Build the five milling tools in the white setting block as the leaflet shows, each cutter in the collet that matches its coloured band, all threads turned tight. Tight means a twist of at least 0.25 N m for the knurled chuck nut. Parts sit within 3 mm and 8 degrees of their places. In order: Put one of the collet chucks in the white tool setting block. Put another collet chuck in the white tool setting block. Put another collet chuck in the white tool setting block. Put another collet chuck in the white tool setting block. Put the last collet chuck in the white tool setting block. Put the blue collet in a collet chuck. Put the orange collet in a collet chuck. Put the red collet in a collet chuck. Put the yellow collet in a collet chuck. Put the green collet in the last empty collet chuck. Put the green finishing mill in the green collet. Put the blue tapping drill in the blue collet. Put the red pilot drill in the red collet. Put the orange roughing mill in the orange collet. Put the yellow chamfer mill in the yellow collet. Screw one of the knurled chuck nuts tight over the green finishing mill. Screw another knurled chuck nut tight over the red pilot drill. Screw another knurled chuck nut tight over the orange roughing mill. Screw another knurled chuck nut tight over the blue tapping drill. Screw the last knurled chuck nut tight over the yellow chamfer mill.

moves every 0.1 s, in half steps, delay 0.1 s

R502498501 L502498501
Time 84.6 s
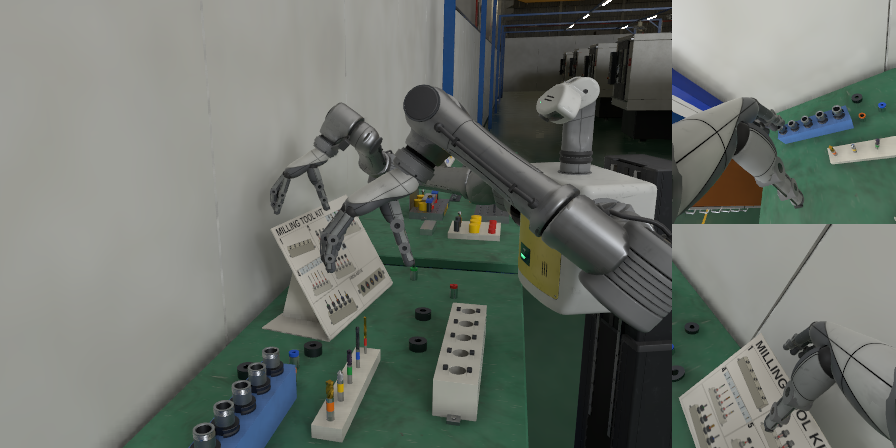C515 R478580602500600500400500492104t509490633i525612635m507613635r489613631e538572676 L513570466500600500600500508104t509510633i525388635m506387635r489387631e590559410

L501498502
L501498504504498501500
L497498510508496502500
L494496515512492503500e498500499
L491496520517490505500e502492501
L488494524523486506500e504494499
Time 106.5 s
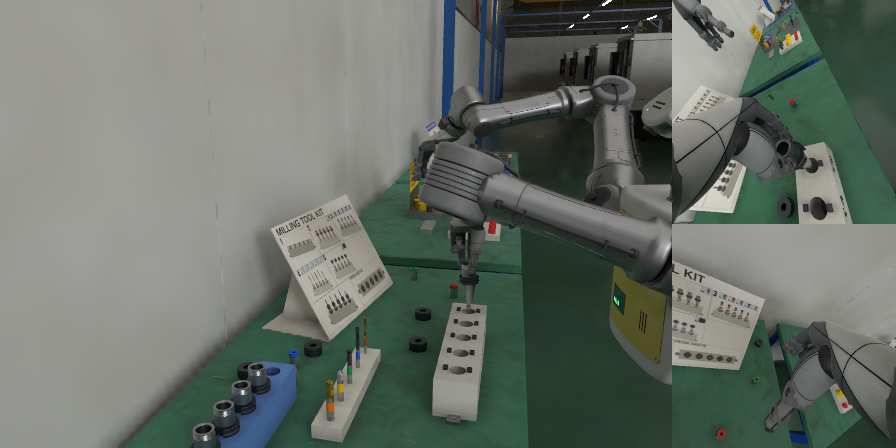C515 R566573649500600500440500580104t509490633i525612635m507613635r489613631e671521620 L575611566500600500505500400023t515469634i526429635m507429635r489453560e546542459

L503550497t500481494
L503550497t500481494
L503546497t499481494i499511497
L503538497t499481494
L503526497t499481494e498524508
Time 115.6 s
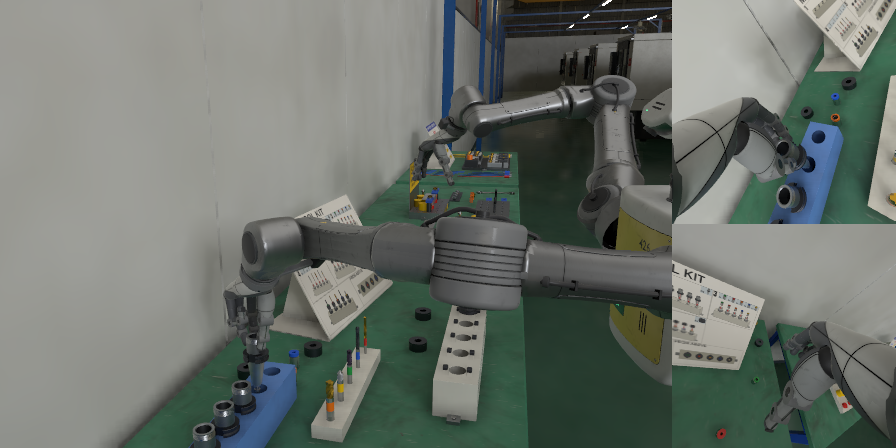C515 R566573649500600500440501580104t509490633i525612635m507613635r489613631e672522619 L464610486500600500555500417024t515469634i526430635m506429635r489455562e542551405

L553452528500526500500t501480494e504484501
L576458542500532500500t501480494r500498499e504486499
L592468551500536500500t501480494e502490501
L598476554501538498500t501480494e501494504
L597482556501540498500t500480494e496498514
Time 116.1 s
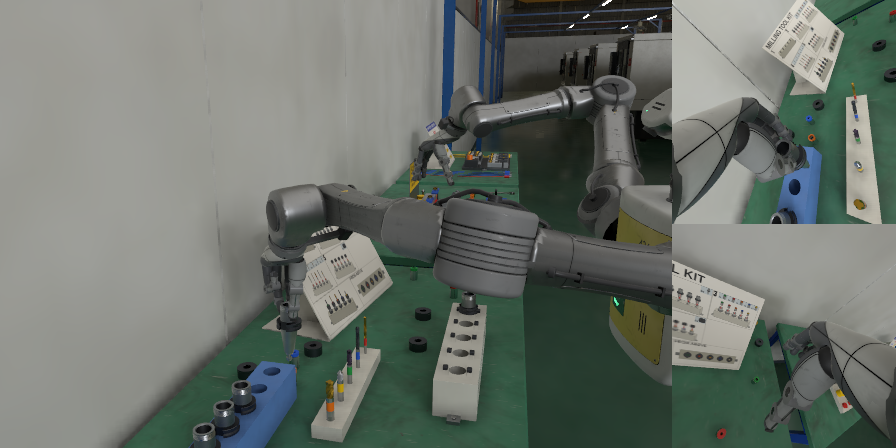C515 R566573649500600500440501580104t509490633i525612635m507613635r489613631e672522619 L483601497500600500529500404023t515469634i526430635m506429635r489453560e543547404

L597484556501540498500t500480494e496500515
L597486556501540498500t500480494e494500521
L597486556502538499500t500480494e493500525
L599484557501538498500t500480494e491504533
L599486555501538498500t500480494e493500535
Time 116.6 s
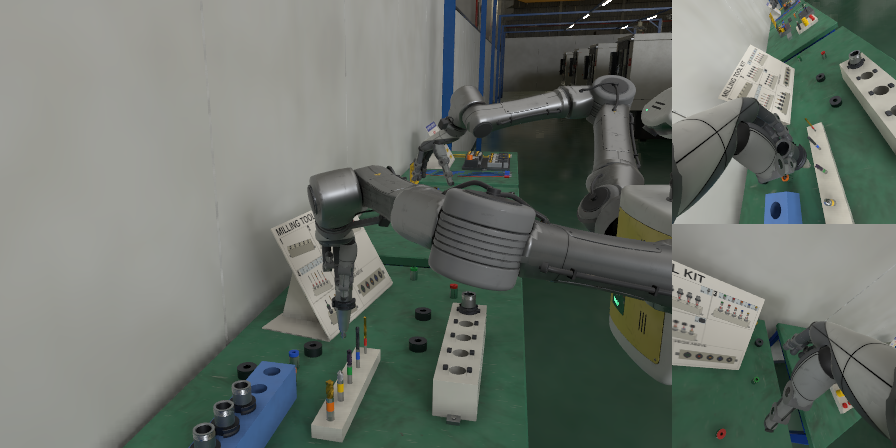C515 R566573649500600500440501580104t509490633i525612635m507613635r489613631e671521620 L508598512500600500494500400024t515469634i526430635m506429635r489453560e542546408

L599486557501540498500t500480494
L597486556500540500500t500480494
L597486556500538500500t500480494
L598486554501538498500t500480494e493502558
L599486555501538498500t499480494e494504564
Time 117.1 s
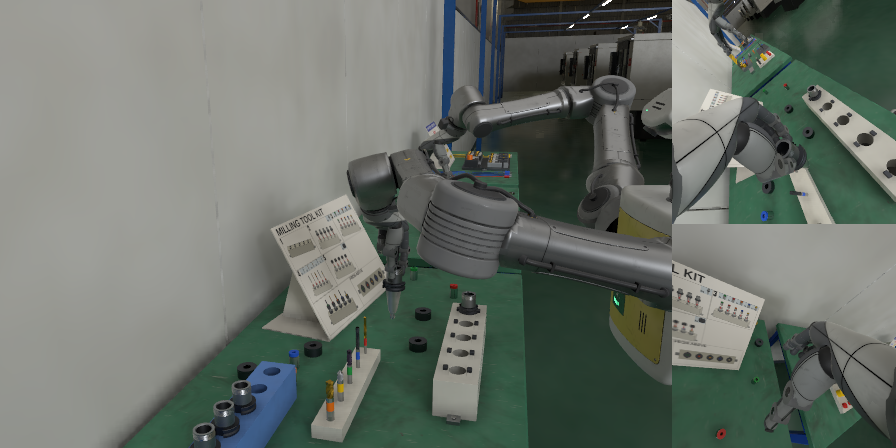C515 R566573649500600500440500580104t509490633i525612635m507613635r489613631e671522620 L533596527500600499460499409024t515469634i526430635m506429635r489453560e540545420

L597486556501538498500t499480494e496504569
L597490556501538498500t499480494e498508572
L598496554501538498500t499480494e500510579
L596508554502538501500t499480494e503512583
L590520550502538501500t499480494e505522584
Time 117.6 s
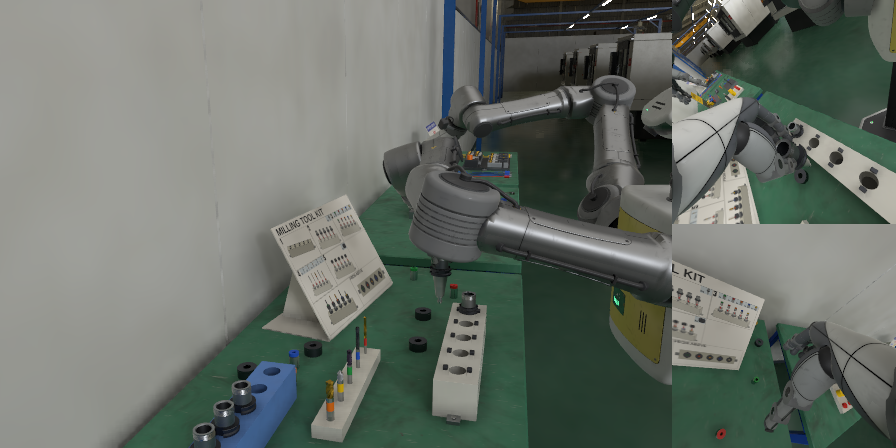C515 R566573649500600500440500580104t509490633i525612635m507613635r489613631e671521620 L559595542500600499430499428024t515469634i526430635m506429635r489453560e540547440

L572538539501534498500t499480494e504536573
L549552525501528498500t499480494e502544556
L526550511500520500500t499480494e501538537
L510536503502512501500t499481494i499512497e499528518
L503518497t499481494
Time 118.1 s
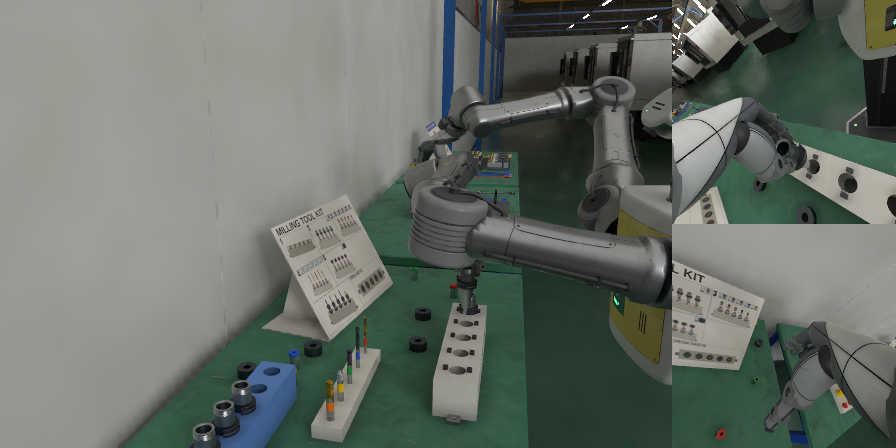C515 R565573649500600500440501580104t509490633i525612635m507613635r489613631e671522620 L570607549500600499416500446023t515469634i526430636m506429635r489453560e541555452

L503502497t498480494
Lt498480494
Lt498480494
Lt498480494
Lt498480494m501510497
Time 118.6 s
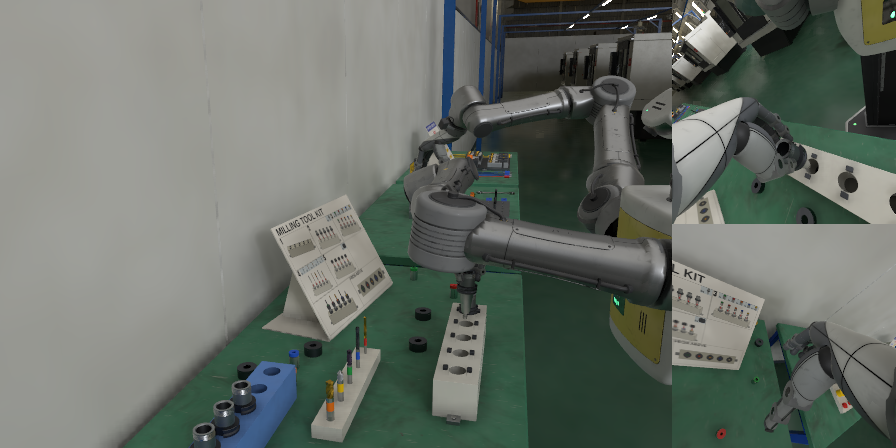C515 R566573649500600500440501580104t509490633i525612635m507613635r489613631e671522620 L570608549500600500416500446023t515469634i527431636m506429635r489453560e541556452

Lt498480494
Lt498480494
L501496496t498480494
Lt498480494
Lt498480494
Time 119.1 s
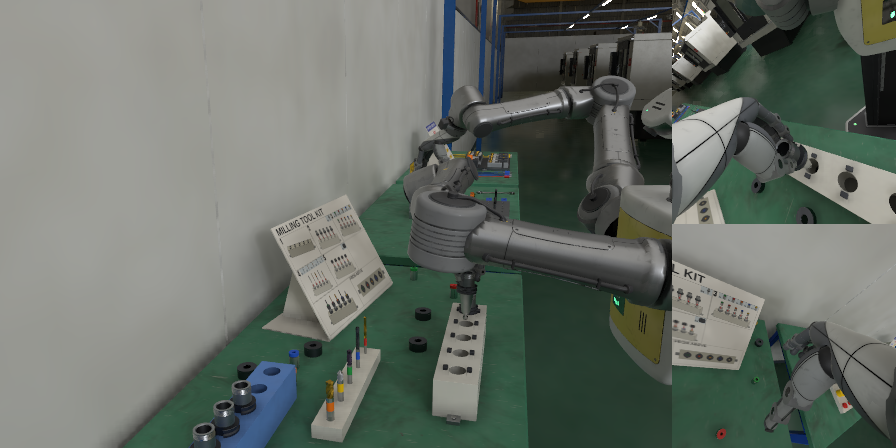C515 R566573649500600500440501580104t509490633i525612635m507613635r489613631e671522620 L570608549500600500416500446023t515470634i527431636m508429636r489453560e541556452

Lt498480494
L503494497t499480494
Lt499480494i497511496
L503504497t499480494
L503524497t499480494
L503540497t499480494
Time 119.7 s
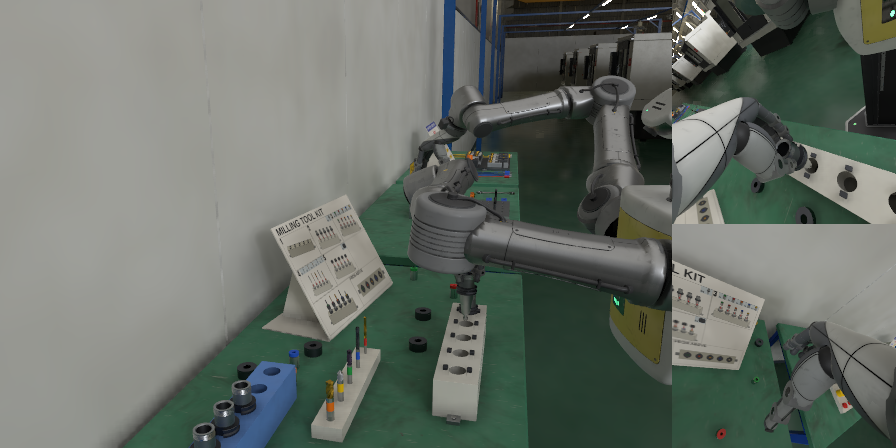C515 R566573649500600500440500580104t509490633i525612635m507613635r489613631e671522620 L570611549500600500416500446024t515470634i526431635m508430636r489453560e540557451

L501548496t499480494
L503548497t499480494e498524506
L503550497t499480494
L505544497t499480494
L503536497t499480494
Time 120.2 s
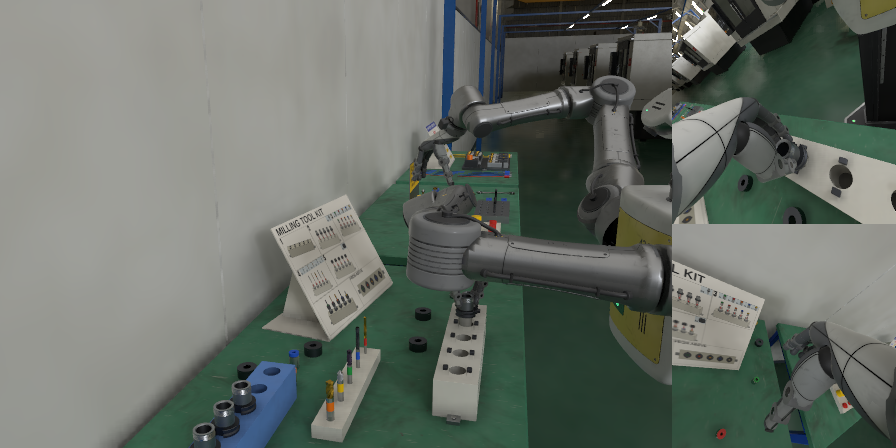C515 R566573649500600500440501580104t509490633i525612635m507613635r489613631e671522620 L570625549500600500416500446024t515470634i526431635m508430636r489453560e540565452

L501522498t499480494
L501508496t499480494
Lt499480494
L501498496t499480494i498511497
Lt499480494m499510496
Lt499480494
Lt499480494
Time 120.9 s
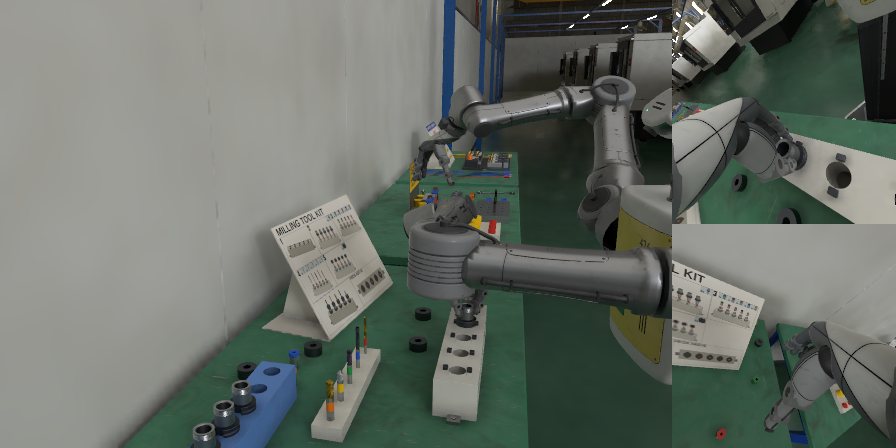C515 R566573649500600500440500580104t509490633i525612635m507613635r489613631e671522620 L570628549500600500416500446024t515470634i526430635m507430635r489453560e540567452

L502496499t499480494
Lt499480494
Lt499480494
Lt499480494
Lt499480494
Lt499480494
Lt499480494
Lt499480494
L502498499t499486496i499508498m500507497
Lt500496499i500502499m500502499
Lt500501500i500499500m500499500
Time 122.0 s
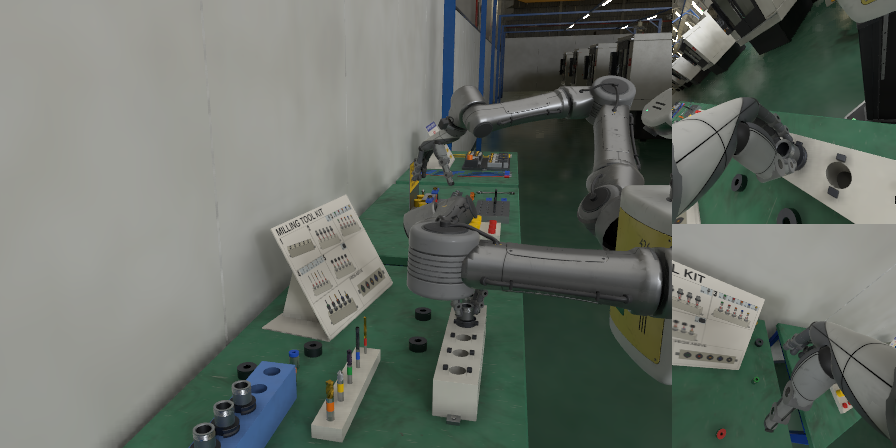C515 R566573649500600500440500580104t509490633i525612635m507613635r489613631e671522620 L570628549500600500416500446024t515470634i526431636m507430635r489453560e540567452

hold
Li500499500m500499500
Lt500501500i500499500m500499500
Lt500503500i500496500m500496500
Lt499507500i499492500m500493500r500502504
Lt499508500i500491500m500492500r500501505
Lt499505500i500494500r500501506
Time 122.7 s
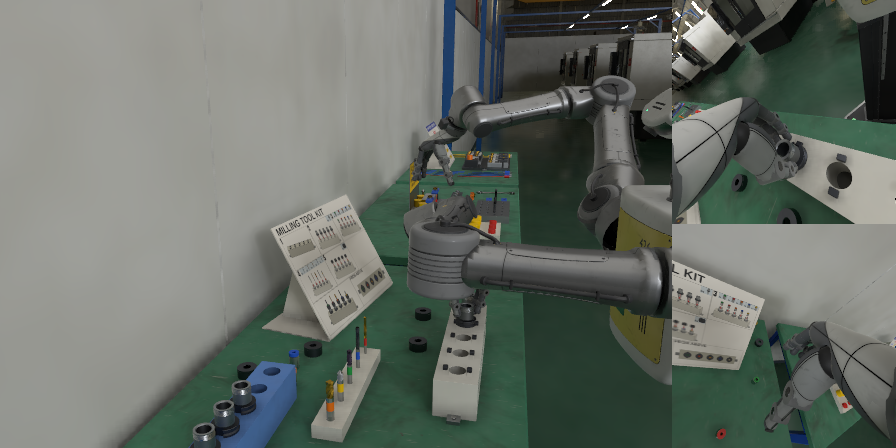C515 R566573649500600500440500580104t509490633i525612635m507613635r489613631e671522620 L570628549500600500416500446040t514478634i526422636m507422635r489455563e540567452

Lr500501506
Lr500501505
L501494496i500499500m500499500r500502504
L501476496
L498456493500498500500
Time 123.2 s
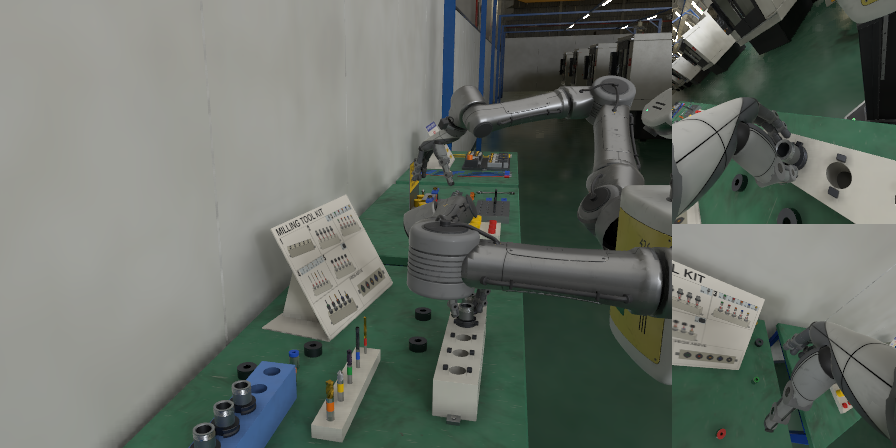C515 R566573649500600500440501580104t509490633i525612635m507613635r489613631e671522620 L570626549500600500416500446045t514480634i526419636m507419636r489457571e540566452

L487450486500490500500r500500501
L470454474500482500500
L446466455500474500500e492470442
L424474441500466500500
L412484434500464500500
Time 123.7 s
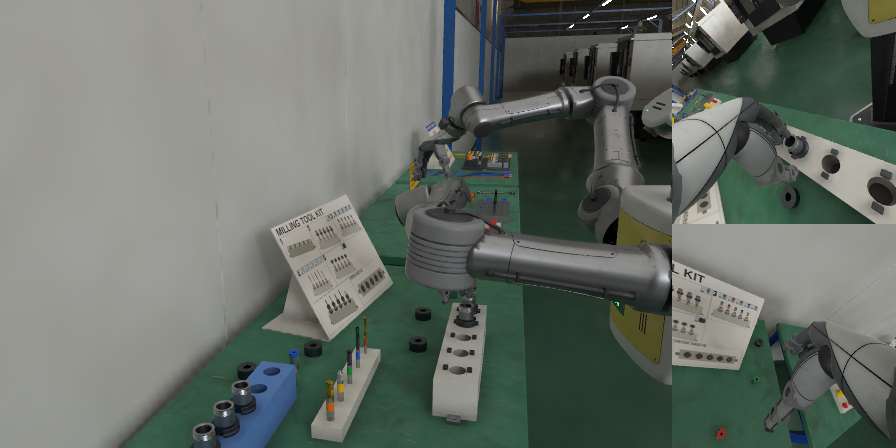C515 R566573649500600500440501580104t509490633i525612635m507613635r489613631e671522620 L559616541500600500427500431045t514480634i526418636m507418636r489457571e538558439

L408492431500464500500
L408496431500462500500e500492419
L408498431500462500500e505486425
L410498431500462500500e507490432
L411500429500462500500
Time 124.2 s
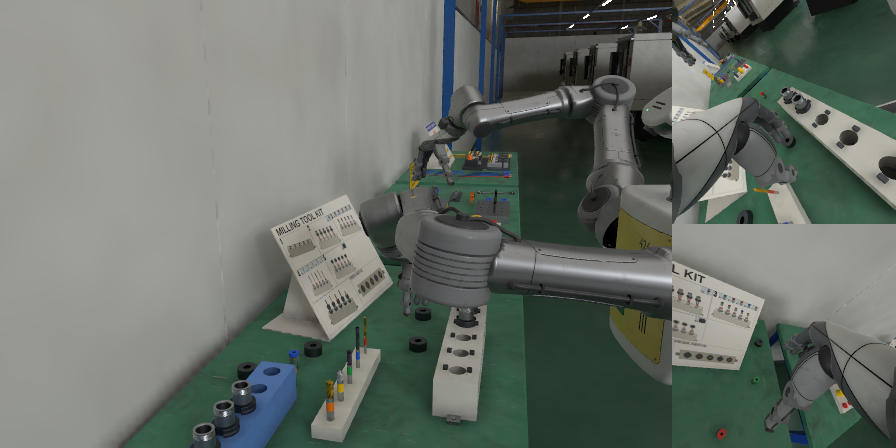C515 R566573649500600500440501580104t509490633i525612635m507613635r489613631e671522620 L534615523501600500455501411045t514480634i526418636m507418636r489457571e538556417

L410498431499464502500
L408500431498464501500
L408500431498462501500
L410500431499462502500e510496461
L410498431499462502500e511492466
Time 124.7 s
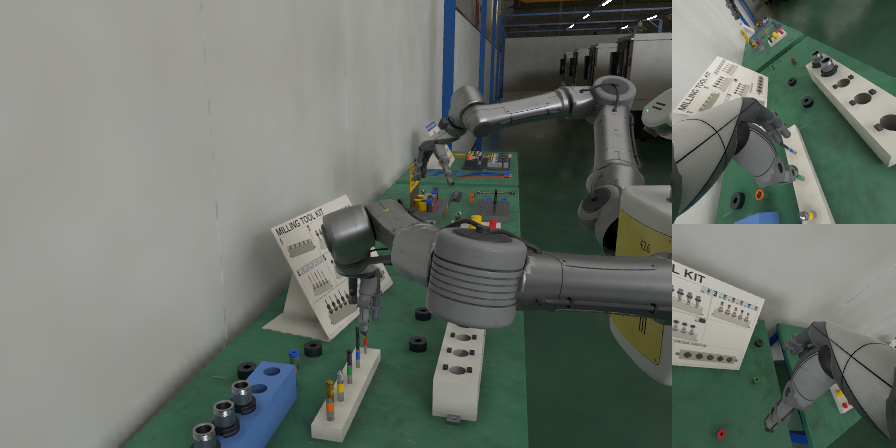C515 R566573649500600500440501580104t509490633i525612635m507613635r489613631e671522620 L509615505501600500488500401045t514480634i526418636m507418636r489457571e541556402

L410498431500464500500e509498471
L410498431500464500500e508500477
L408500431499462502500e507500481
L408500431499462502500e505500487
L410502431499462502500
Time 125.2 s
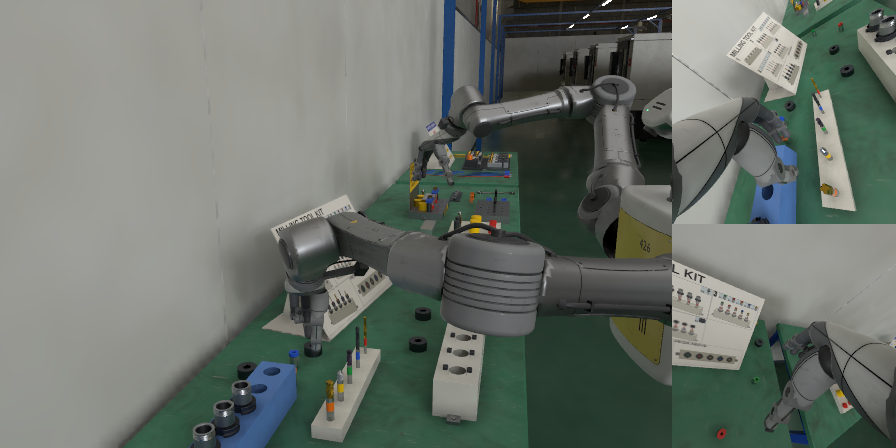C515 R566573649500600500440500580104t509490633i525612635m507613635r489613631e671521620 L484615488501600500522500402045t514480634i526418636m507418636r489457571e543555396

L410504431499462502500
L412508432499464502500
L419514438499466502500
L431522447499470502500e492514516
L455532466499478502500e492514516
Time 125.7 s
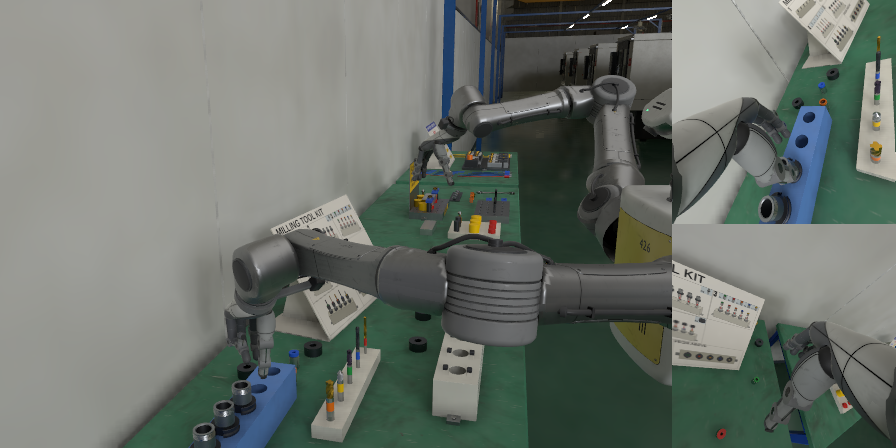C515 R566573649500600500440500580104t509490633i525612635m507613635r489613631e671522620 L462619471502600501552500414045t514480634i526418636m507418636r489457571e543558397

L478538482499486504500
L495540495
L502532499499498502500
L504518501
L502506499
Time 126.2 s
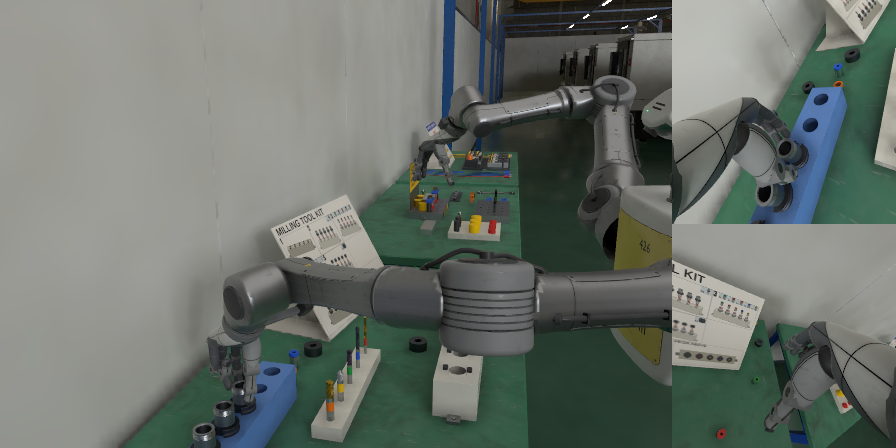C515 R566573649500600500440500580104t509490633i525612635m507613635r489613631e671522620 L458628469500600500557500418045t514480634i526418636m507418636r489457571e542562397

hold
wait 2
L504498501
L506498502t500498500i500502500m500502500
Lt501495500i500506500m500506500
Lt501491500i500509500m500509500
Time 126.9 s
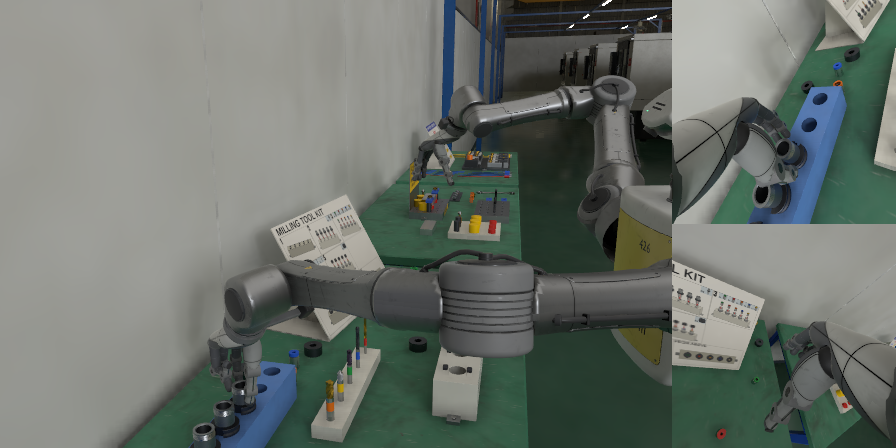C515 R566573649500600500440500580104t509490633i525612635m507613635r489613631e671522620 L459628469500600500557500418044t514479634i526419636m507419636r489457571e542562397

L502498499t502489500i500511500m500511500
Lt501491500i500506500m500506500
Lt501496500i500506500m500501500
Lt500497499i499503499m500503498
Lt501489496i499507498m500507497r500500497
Lt501482494i498509497m500511496
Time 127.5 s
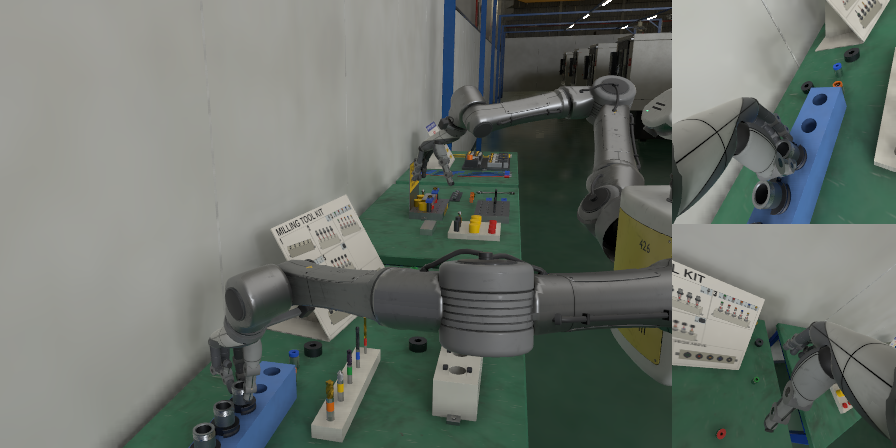C515 R566573649500600500440501580104t509490633i525612635m507613635r489613631e671522620 L459628470500600500557500418026t515470634i526429636m507428636r489457571e542562397

Lt501486496i499507498m500508497r500500497
L503494497t501486497i499508498m499508498r500500497
L503482497t501486497r500500497
L502468499t501486496r500500497
L502450499t501483495i498509497m500509496r500500497
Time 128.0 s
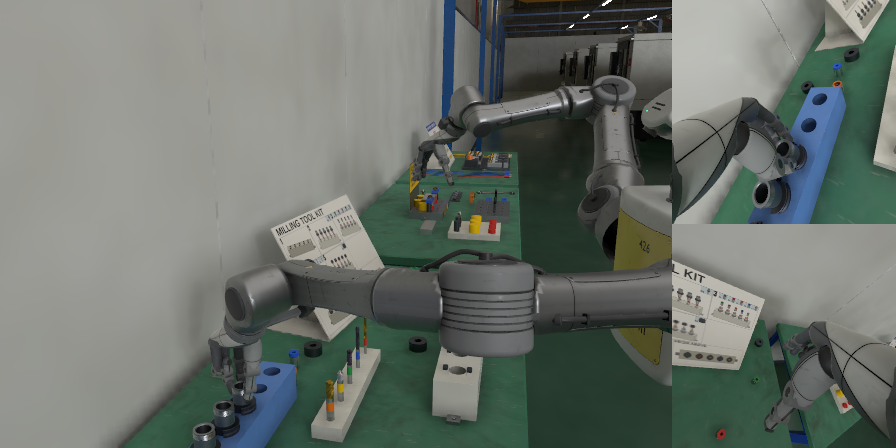C515 R565573649500600500440501580104t509490633i525612635m507613635r489613631e672522620 L459626469500600500557500418024t515469634i526430636m506429636r489457566e542561397

L504436499t501481494i498509497m500510496r500499497
L504430499t502479494i498510497m500511496r500499497e502466509
L504432499500502500500t502479493
L508430502500510500500t501479493r500499498
L515426506500518500500t501480494
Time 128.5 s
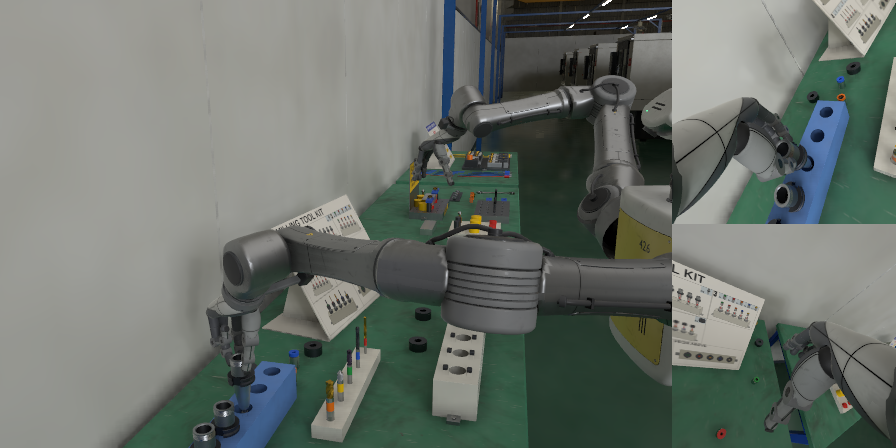C515 R566573649500600500440500580104t509490633i525612635m507613635r489613631e672522619 L459611470500600500556500417023t515469634i526430635m506429636r489456562e543553397

L537424518500528500500t501480494r500499499
L560430532500534500500t501480494r500498499e505472505
L580448543500536500500t501480494e507478498
L592466551501536498500t501480494e505486497
L598486554501538498500t501480494e500496500
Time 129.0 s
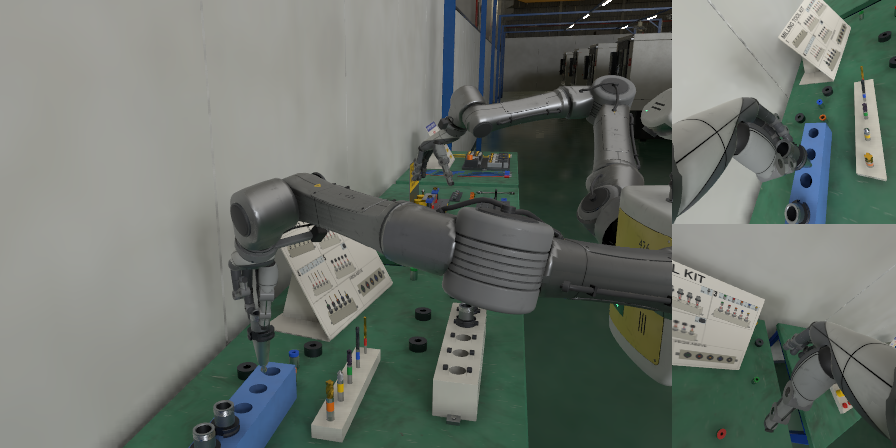C515 R566573649500600500440501580104t509490633i525612635m507613635r489613631e672522619 L472596477499600500531500405023t515469634i526430635m506429636r489453560e545547396

L598496554501538498500t501480494e499500502
L598500554501538498500t501480494e497504505
L598502554501538498500t501480494e495504511
L598502554501540498500t501480494e494504517
L599504555501540498500t501480494
